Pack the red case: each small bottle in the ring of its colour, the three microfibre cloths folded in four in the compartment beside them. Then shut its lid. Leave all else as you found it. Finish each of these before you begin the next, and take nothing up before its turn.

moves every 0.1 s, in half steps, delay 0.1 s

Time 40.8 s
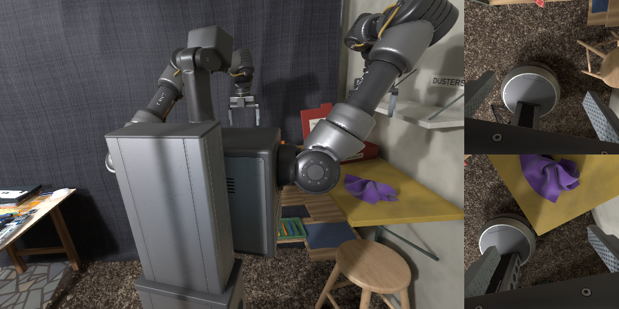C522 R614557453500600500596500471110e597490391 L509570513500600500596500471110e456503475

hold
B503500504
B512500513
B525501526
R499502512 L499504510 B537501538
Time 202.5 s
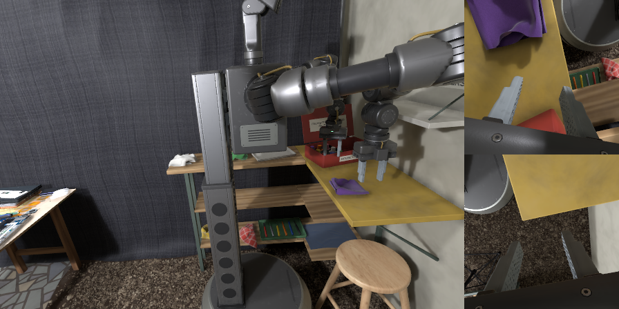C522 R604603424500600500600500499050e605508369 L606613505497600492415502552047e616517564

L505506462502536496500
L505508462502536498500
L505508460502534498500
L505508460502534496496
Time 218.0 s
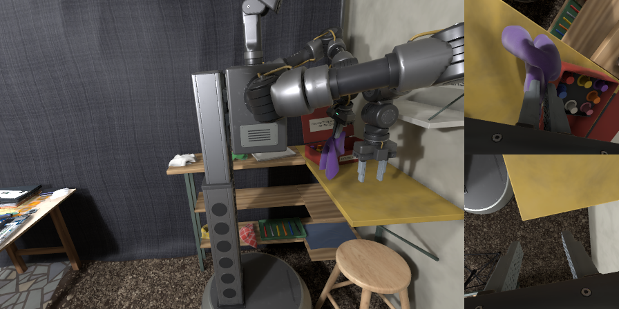C522 R604603424500600500600500499050e605508369 L609590509493597523467476591003e612490545

L488490553496466500500e485492571
L487490555496466498500
L489490555496468498500
L489490555498468500500
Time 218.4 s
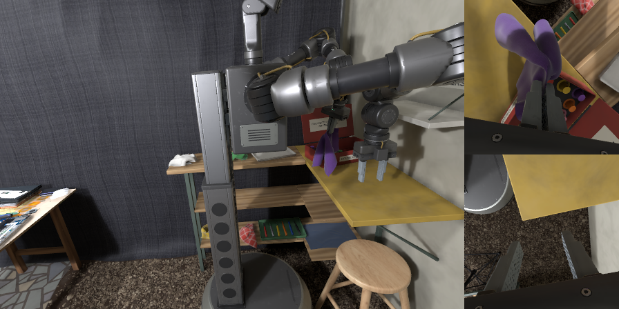C522 R604602424500600500600500499050e605508369 L607588520489598518446479581003e610489560

L488490553498468500500
L488490551498468498500
L491492543498472498500
L492494531498480500500
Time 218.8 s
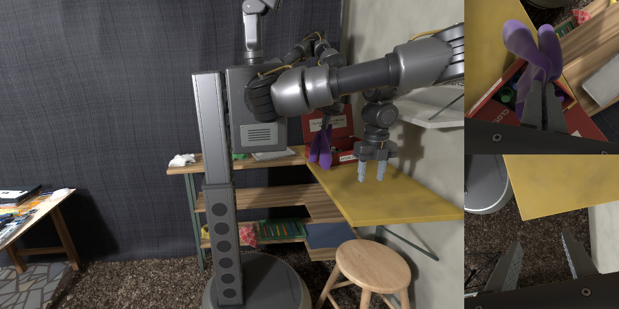C522 R604603424500600500600500499050e605508369 L604586531487598513428481567003e604489575

L496498518498490500500
hold
hold
hold
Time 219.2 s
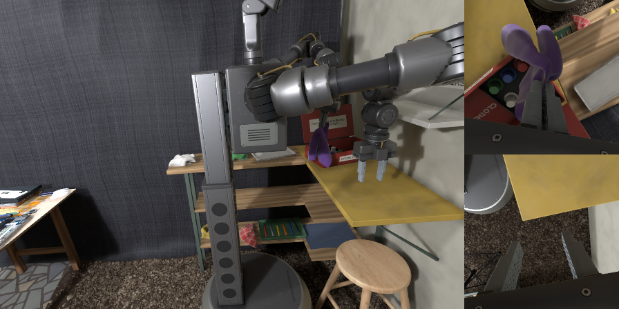C522 R604602424500600500600500499050e605508369 L603585535486598511422483560003e601489582

hold
hold
hold
hold
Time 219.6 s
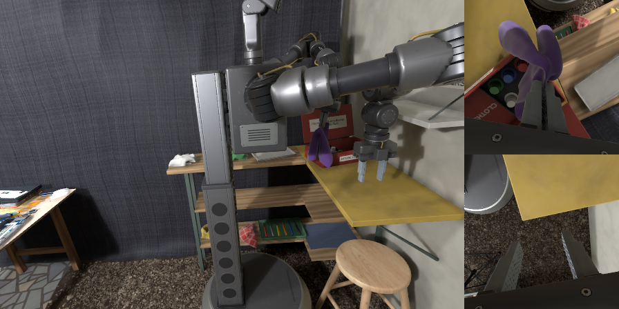C522 R604602424500600500600500499050e605508369 L603585535486598511422482561003e602489581

hold
hold
hold
hold
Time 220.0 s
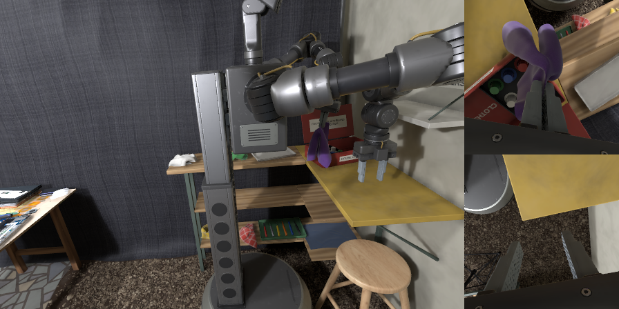C522 R604603424500600500600500499050e605508369 L603585535486598511422482561003e602489581

hold
hold
hold
hold
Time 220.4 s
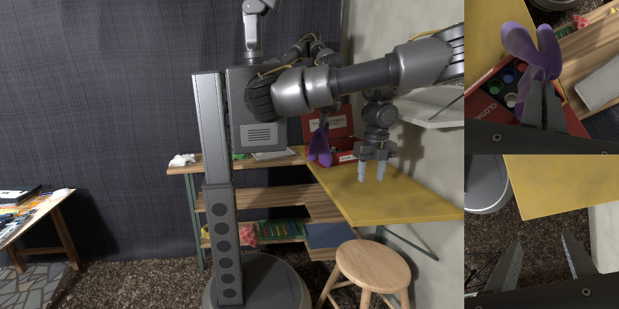C522 R604603424500600500600500499050e605508369 L603585535486598511422482561003e602489581

hold
hold
hold
hold
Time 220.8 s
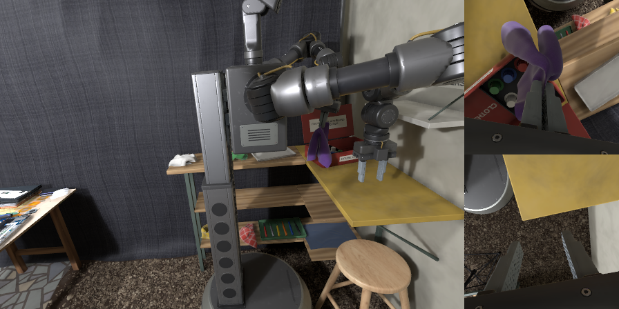C522 R604603424500600500600500499050e605508369 L603585535486598511422482561003e602489581

hold
hold
hold
R500500498 L497498488500506500500
R500498496 L497496473498512498500
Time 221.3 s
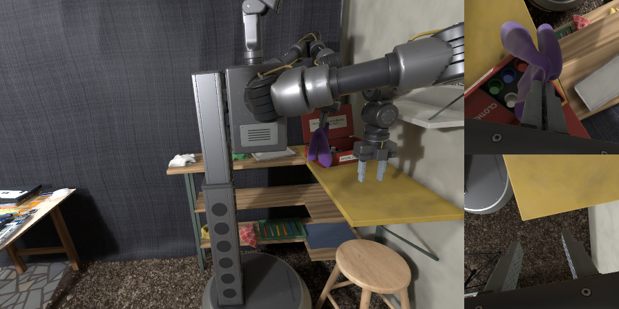C522 R604603424500600500600500499050e605508369 L603585535486598511422482561003e602489581

R499498492 L495496455496520498500
R499498490 L493496443493526495500e513488455
R499498490 L492496437493530495500
R499498490 L492496437493530495500
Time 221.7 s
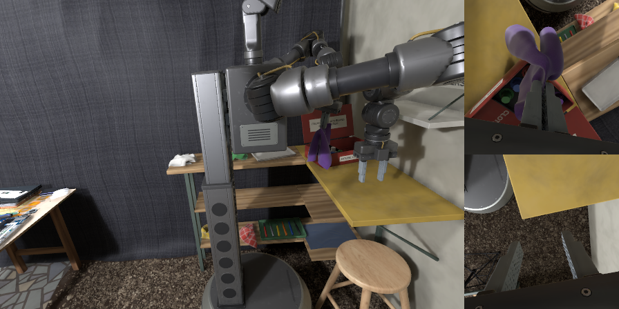C522 R604602423500600500600500499050e604508368 L603585527489599510430485570003e604488575

R499498490 L492496437492530497500
R501498490 L492496437492530497500
R501498490 L492496437493530495500
R499498490 L492496437493530495500
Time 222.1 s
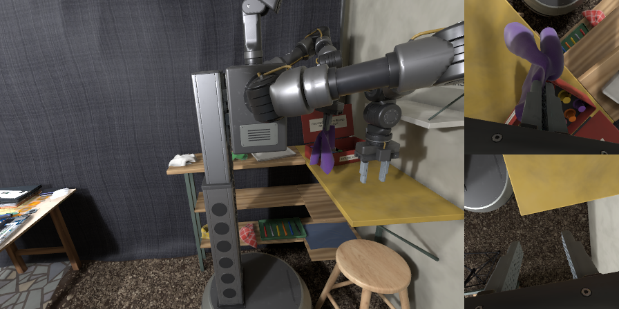C522 R604602421500600500600500499050e603508366 L601584514494600507447491584003e607486564

R499496490 L492496437493530495500e506492446
R499496490 L492496437493530495500e504492446
R499498490 L494498437495528495500e506494446
R499498490 L494498437494526497500e505496444
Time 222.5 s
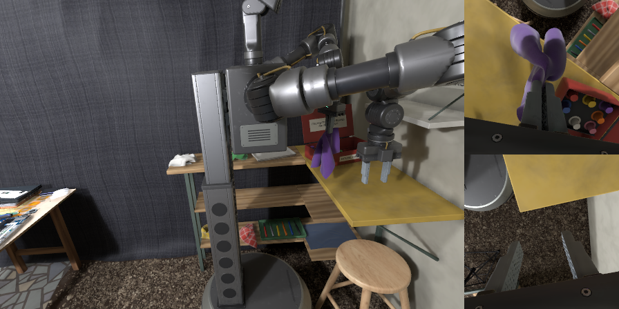C522 R604601419500600500600500499050e602508364 L599583501499600503466497594003e609485553

R501498490 L496500437496520500500e505500442
R501498490 L496500437498516500500
R499498490 L496500437500516500500
R499496490 L496500437500516500500
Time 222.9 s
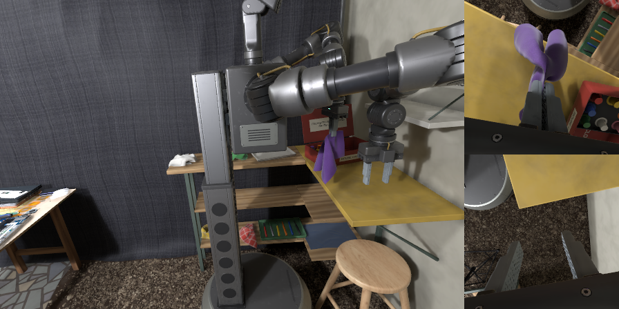C522 R604601417500600500600500499050e600508361 L598583488500600501481499598003e610485541

R499496490 L496502437500514500500
R499498490 L495504439498514500500
R499498490 L495504439498516500500
R499498492 L497502439500516500500
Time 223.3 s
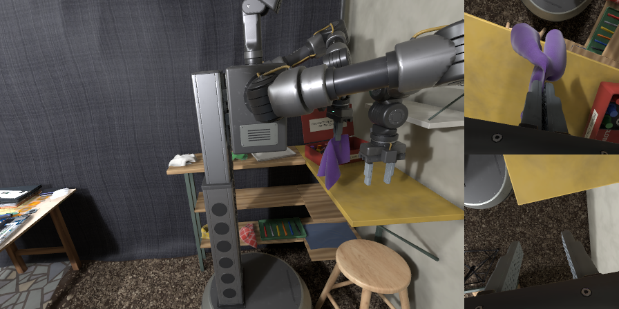C522 R604600415500600500600500499050e599507359 L598584475500600501491499600003e610486528

R501498494 L498500449500512500500
R501498494 L498500464500508500500
L498500482
L499500494
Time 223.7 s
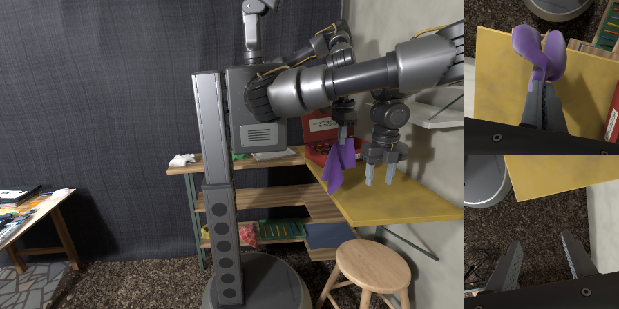C522 R604600413500600500600500499050e598507358 L597584465500600501500499600003e609487519

L500500500498500500500
hold
R498500500
hold
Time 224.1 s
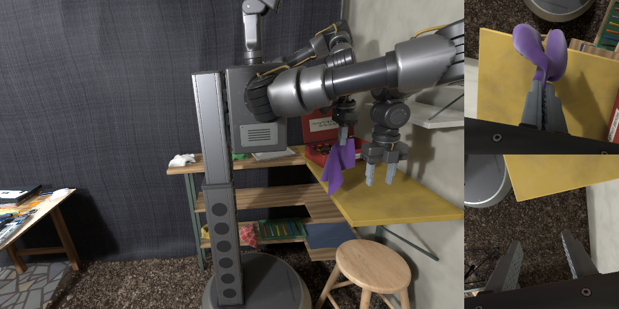C522 R604600413500600500600500499050e598507358 L597584464500600500501500600003e609487518

hold
hold
hold
hold
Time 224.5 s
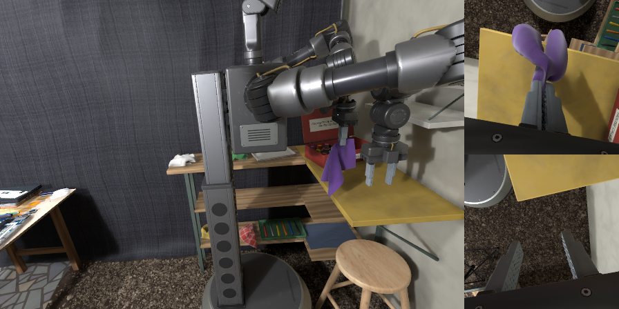C522 R604600413500600500600500499050e598507358 L597584464500600500501500600003e609487518

hold
hold
hold
hold
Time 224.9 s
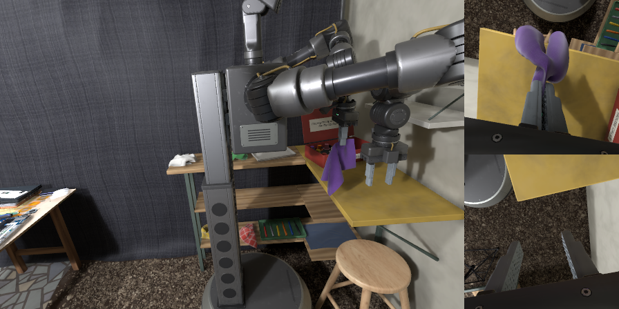C522 R604600413500600500600500499050e598507358 L597584464500600500501500600003e609487518

hold
hold
hold
hold
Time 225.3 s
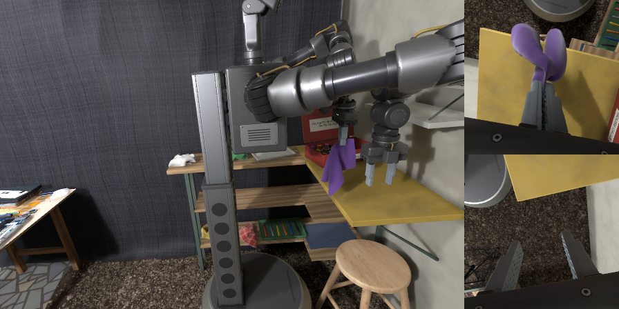C522 R604600413500600500600500499050e598507358 L597584464500600500501500600003e609487518

hold
hold
hold
hold
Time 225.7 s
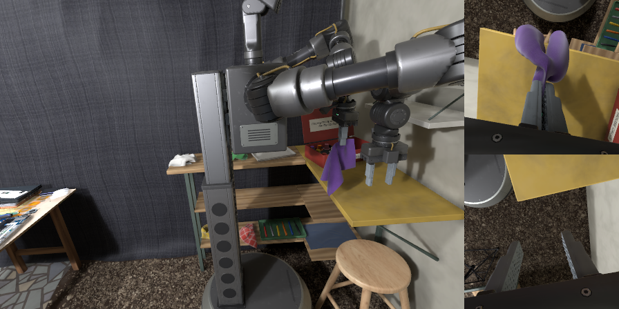C522 R604600413500600500600500499050e598507358 L597584464500600500501500600003e609487518

hold
hold
hold
hold
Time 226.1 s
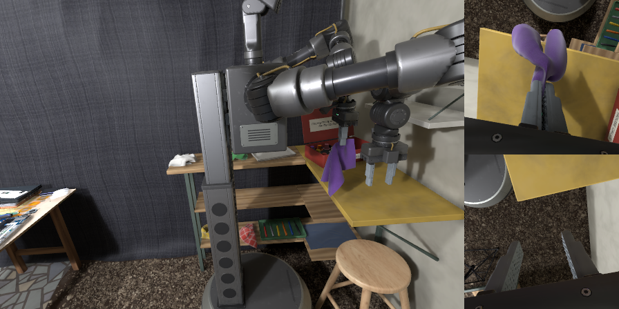C522 R604600413500600500600500499050e598507358 L597584464500600500501500600003e609487518

hold
hold
hold
hold
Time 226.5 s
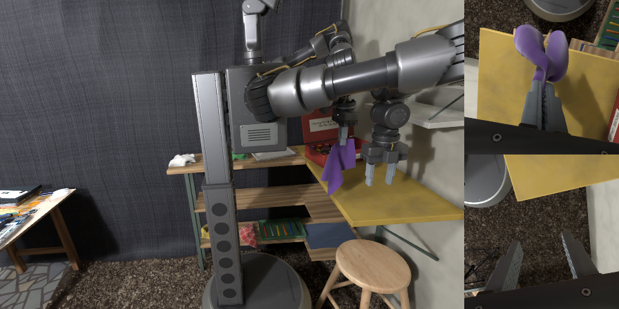C522 R604600413500600500600500499050e598507358 L597584464500600500501500600003e609487518

hold
hold
hold
hold
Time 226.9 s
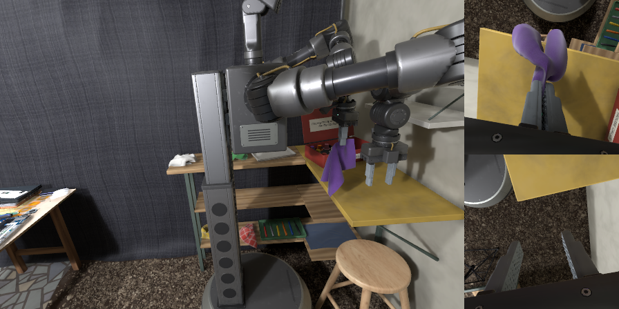C522 R604600413500600500600500499050e598507358 L597584464500600500501500600003e609487518

L502510500500500498500
L506520501
L508534501500500498500e505518491
L512544499500500496500
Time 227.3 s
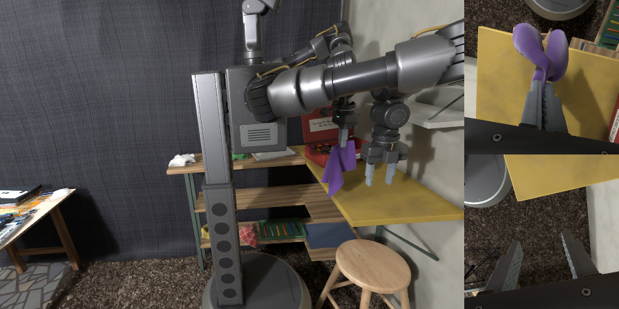C522 R604600413500600500600500499050e598507358 L598587464501600500501499600003e609488517

L512550499
L512548499498500496500
L514548502498500496500
L518548502500500496500
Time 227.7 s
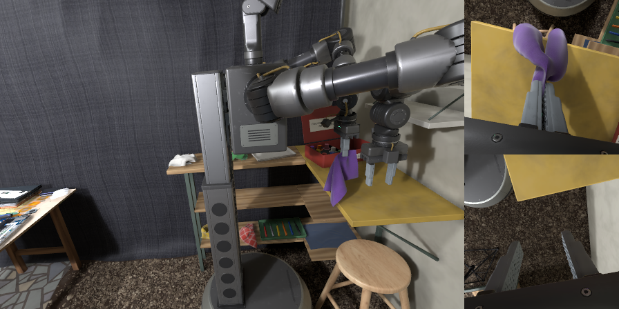C522 R604600413500600500600500499050e598507358 L600597464503600500501500600003e611495515

L520546500500500496500
L522544499498500496500
L526542499499500494500
L528542501
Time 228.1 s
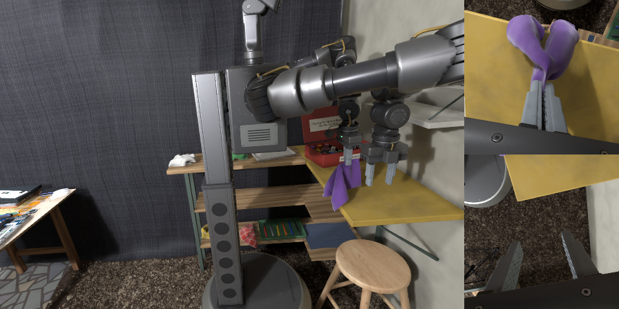C522 R604600413500600500600500499050e598507358 L605606464506600500501500600003e613502513

L532540500501500494500
L534538500
L534538500499500494500
L534538500
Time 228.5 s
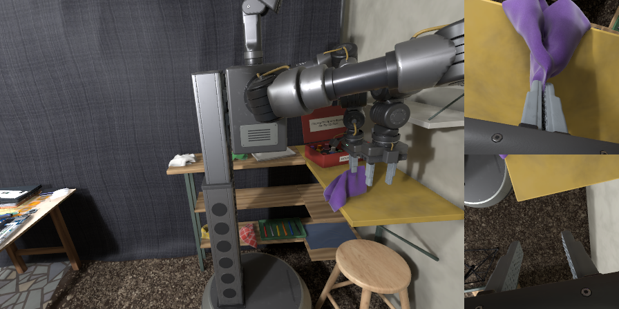C522 R604600413500600500600500499050e598507358 L611615464509600501501499600003e615509512

L534538500499500494500
L534536500e507544505
L536536500500500496500
L538534499501500494500
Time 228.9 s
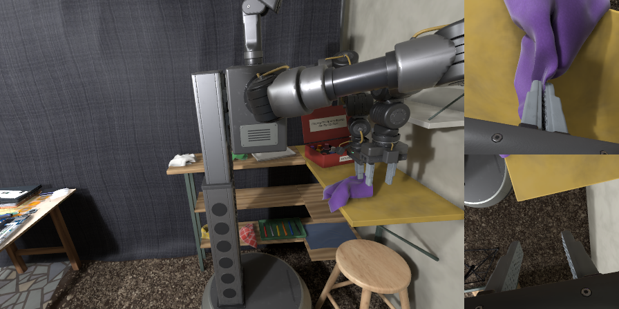C522 R604600413500600500600500499050e598507358 L618622464512599500501500600003e616516512

L542530499499500492500e503534504
L542526499499500490500e505542509
L546524502499500490500
L548522500499500490500
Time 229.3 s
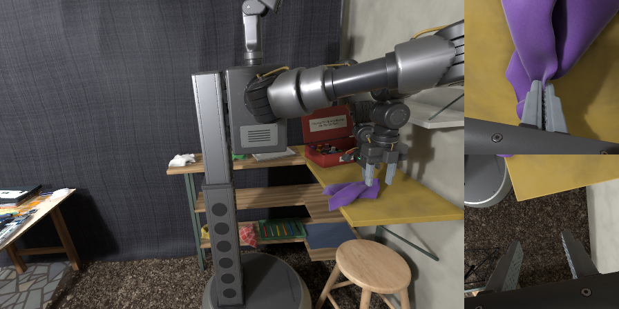C522 R604600413500600500600500499050e598507358 L627628464517598500501499600003e617524513

L548522500499500490500e500528502
L547518498499502490500e501536506
L538516501501500492500
L530512500501500494500
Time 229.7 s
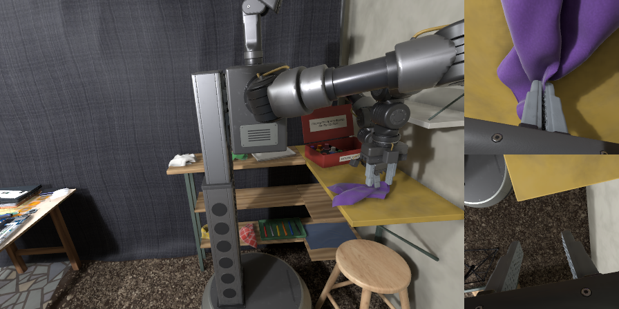C522 R604600413500600500600500499050e598507358 L637633464524597500501500600003e617530514

L516506500
L506502501498500496500
R500500500
hold
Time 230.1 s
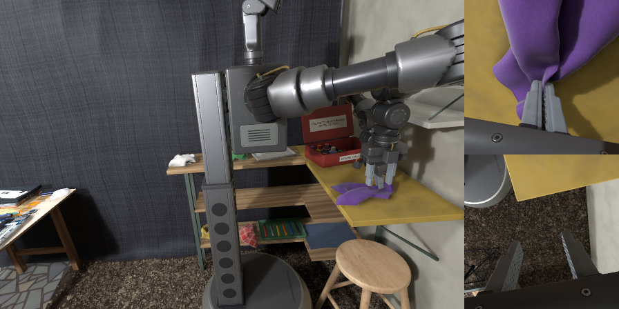C522 R604600413500600500600500499050e598507358 L640634464526596500501500600003e617532514

hold
L498498500500500500537
hold
hold
L500500500
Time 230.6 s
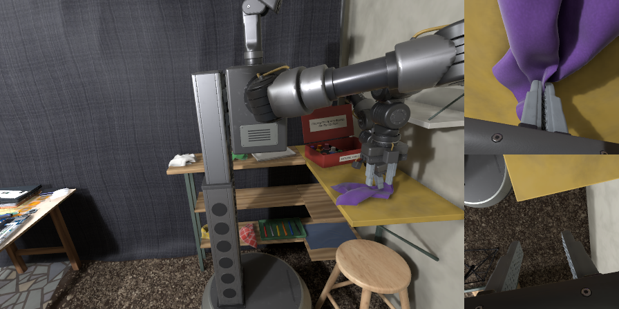C522 R604600413500600500600500499050e598507358 L640634464527596500501500600009e617532514

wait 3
L500500500
hold
hold
R500496500 L496490500500500502500
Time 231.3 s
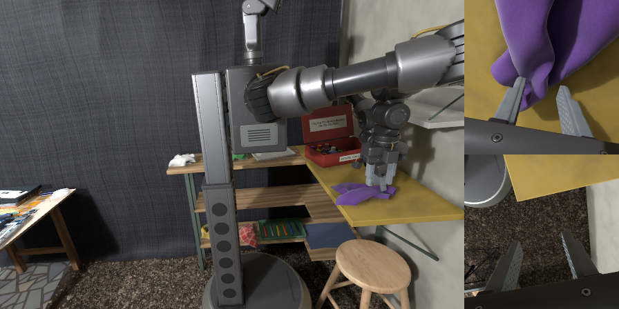C522 R604600413500600500600500499050e598507358 L640634464527596500501500600040e617532514

R502494502 L490476501
R502490504 L482460502
R502488504 L476452501500500502500
R502486504 L471450507500494504500
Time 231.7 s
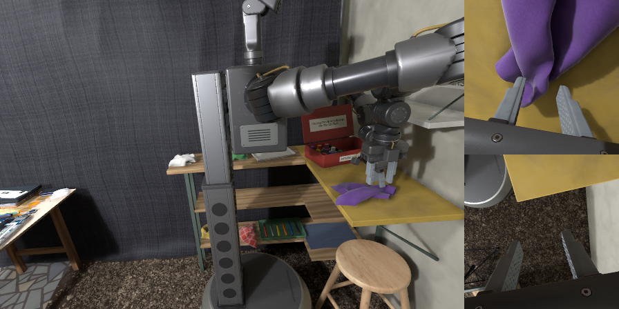C522 R604599413500600500600500499050e598507358 L637629464526597500501500600040e617529515

R503486504 L466454512499486506500
R503488504 L463460520499478508500
R503488504 L459464523499470510500
R503488504e499482508 L456468527499468510500
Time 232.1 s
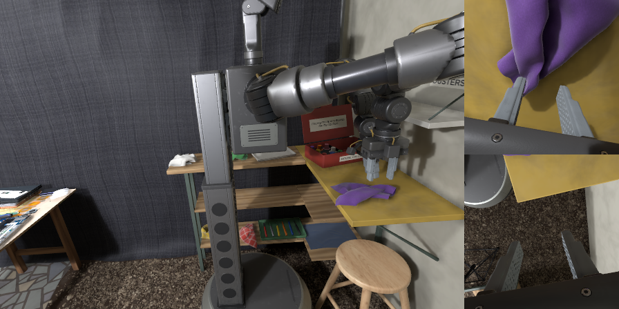C522 R605596414500600500600500499050e598505358 L630619467521598502490501599040e618523518

R503486504e499482508 L456468527499466510500e500468516
R503486504 L454468527497466510500e498458514
R502486504 L454466527497466510500e498462516
R502486504 L456466527497468510500e498460520
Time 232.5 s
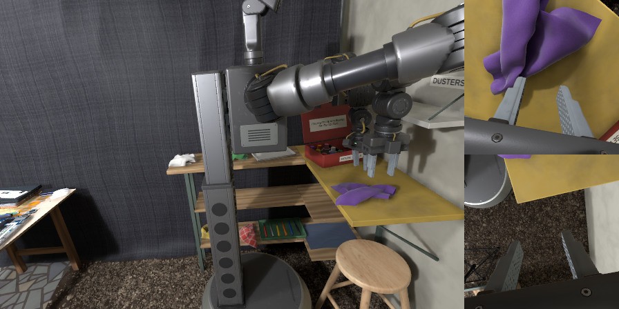C522 R606593415500600500600500499050e597502359 L621613472515599504466501594040e618517521

R503486504e499478510 L460466527499468510500e495456522
R503488504e497472512 L466468530499466510500e497462526
R503488504e495474507 L472470529497466510500
R503486504e495480505 L481474526497466506500
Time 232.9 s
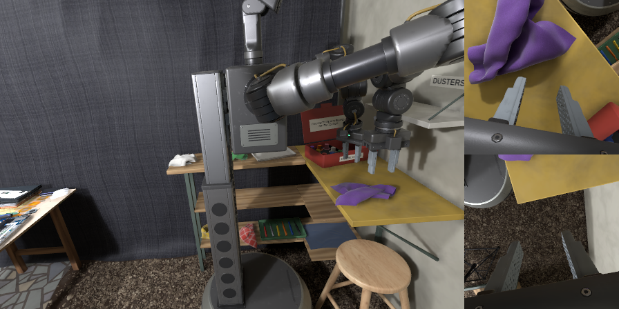C522 R606591416500600500600500499050e597498361 L613606478507600505445500584040e618509526

R503486504 L489478521498466504500
R503486504 L492478517498466502500
R503488504 L494478519498466502500e495476522
R503488504 L495478522498466502500e492464519
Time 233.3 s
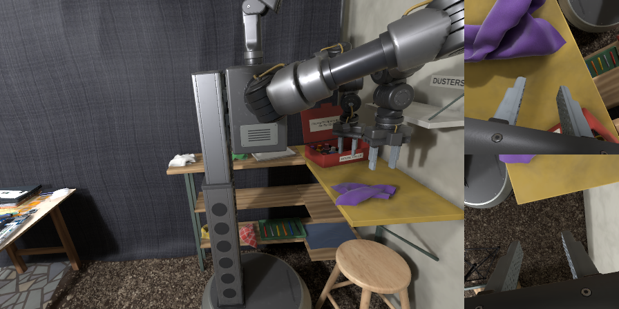C522 R607588417500600500600500499050e596494362 L611601482504600504427501568040e618506532

R503486504 L497478522498466502500e491468521
R502486504 L497478522498466502500e495480526
R502486504 L497478522498466502500e496486530
R503486504 L497478522498466502500
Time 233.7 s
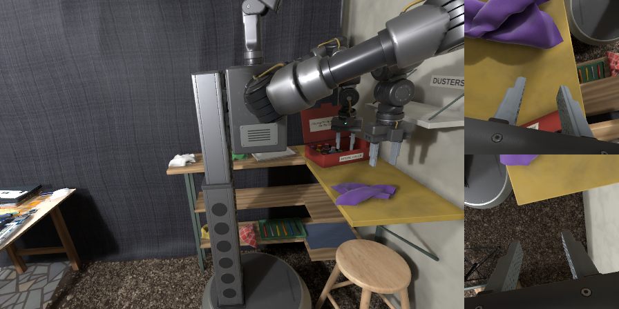C522 R608585418500600500600500499050e596493362 L610597486502600503412501548040e616500537

R503488504 L497480522498466502500
R503488504 L499478522498466502500
R503488504 L499478522498466502500
R503486504 L499478522498466502500
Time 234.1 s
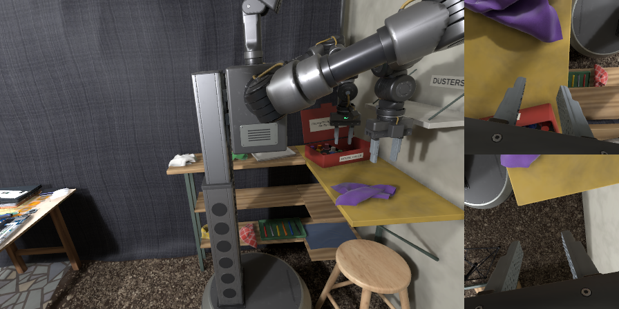C522 R608583418500600500600500499050e595491363 L610592491501600502403500526040e616498544

R503486504 L499478522498466502500
R502488502 L498482518500472502500
R502492502 L499488512500480500500
L499494506500490500500
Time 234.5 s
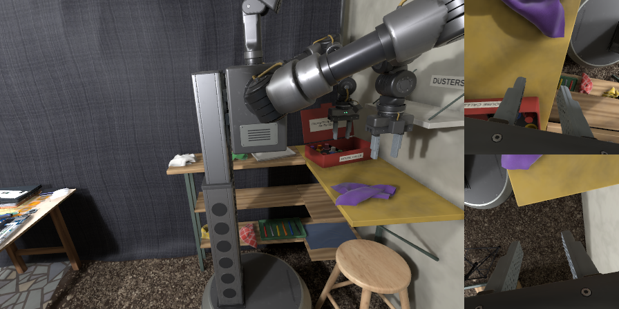C522 R609580419500600500600500499050e595489364 L610588495499600501400499504040e614496550

hold
hold
hold
R493516509500502500500 L497514496
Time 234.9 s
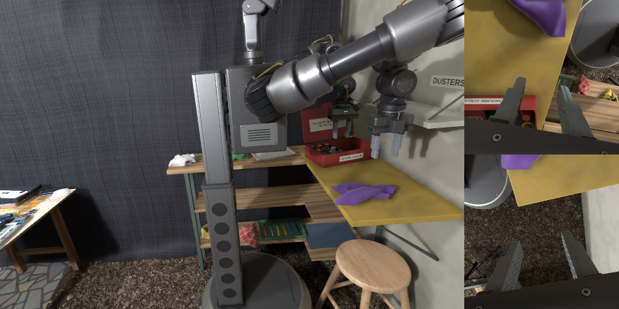C522 R609580419500600500600500499050e595489364 L610588495499600500400499501040e614495551

R487536523500504500497 L493530491500498500500
R482558536500506500500 L490550485
R476574545500506500500 L487564478500496500500e516544466
R472584551500506500500 L485572476e517550462
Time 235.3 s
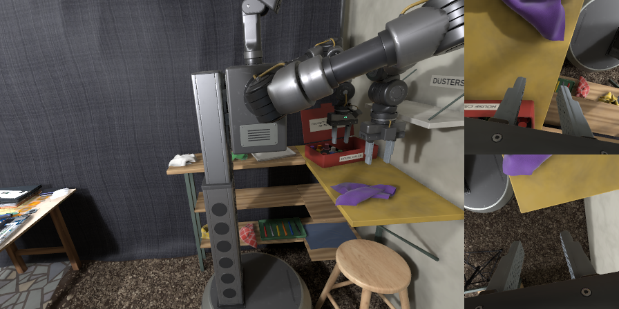C522 R606588424500600500600500496047e599493368 L608595493499600500400499500040e616500549

R472584551500506500495 L485572476500496500497e516554466
R472582551500506500500 L485570476e514558465
R474582551500506500500 L485570478500496500500e511558463
R472582551502506500500 L485570478
